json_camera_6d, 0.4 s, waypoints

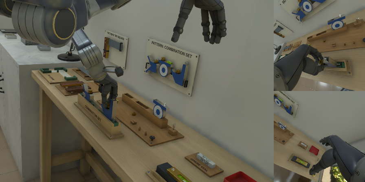R 139 -132 675, -12 93 34, 82 -10 56, 96, tips 15 -12 123, 21 106 124, 4 106 125, -13 107 122, -28 104 102. L -115 50 1081, -11 93 34, -45 25 -85, 16, tips 16 -31 124, 24 -62 126, 6 -61 125, -10 -43 56, -22 -41 51. Base. Camera 534, 12 -93 -34
{"right": {"position": [0.139, -0.132, 0.675], "rotation": [-0.558, -0.349, 0.753, 0.821, -0.100, 0.562], "gripper": 0.096, "thumb": [0.015, -0.012, 0.123], "index": [0.021, 0.106, 0.124], "middle": [0.004, 0.106, 0.125], "ring": [-0.013, 0.107, 0.122], "little": [-0.028, 0.104, 0.102]}, "left": {"position": [-0.115, 0.050, 1.081], "rotation": [0.884, 0.250, -0.396, -0.454, 0.253, -0.854], "gripper": 0.016, "thumb": [0.016, -0.031, 0.124], "index": [0.024, -0.062, 0.126], "middle": [0.006, -0.061, 0.125], "ring": [-0.010, -0.043, 0.056], "little": [-0.022, -0.041, 0.051]}, "base": [0.000, 0.000, 0.000]}

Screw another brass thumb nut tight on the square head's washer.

{"right": {"position": [0.139, -0.132, 0.675], "rotation": [-0.558, -0.348, 0.753, 0.821, -0.099, 0.562], "gripper": 0.096, "thumb": [0.015, -0.012, 0.123], "index": [0.021, 0.106, 0.124], "middle": [0.004, 0.106, 0.125], "ring": [-0.013, 0.107, 0.122], "little": [-0.028, 0.104, 0.102]}, "left": {"position": [-0.115, 0.050, 1.080], "rotation": [0.989, 0.142, -0.041, -0.087, 0.335, -0.938], "gripper": 0.017, "thumb": [0.015, -0.031, 0.124], "index": [0.024, -0.064, 0.126], "middle": [0.007, -0.063, 0.126], "ring": [-0.010, -0.040, 0.064], "little": [-0.022, -0.039, 0.056]}, "base": [0.000, 0.000, 0.000]}
